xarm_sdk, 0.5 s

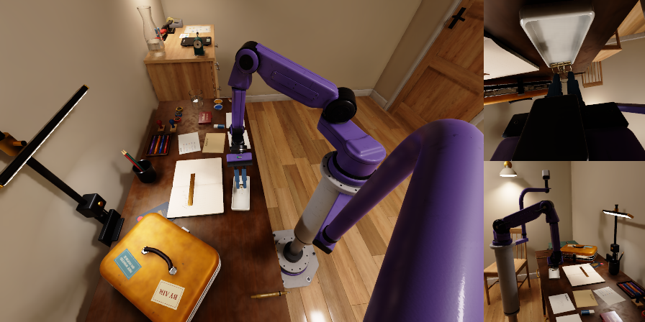R 288 165 67, -55 55 -63, -71 -71 0, 15. Camera 29 479 674, 42 -51 -75, -78 -63 0
arm.set_servo_cartesian([288.0, 164.7, 67.1, -179.9, 51.0, -44.8])
arm.set_gripper_position(137)

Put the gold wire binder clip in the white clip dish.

arm.set_servo_cartesian([288.2, 165.0, 45.8, -179.9, 50.9, -44.9])
arm.set_gripper_position(0)
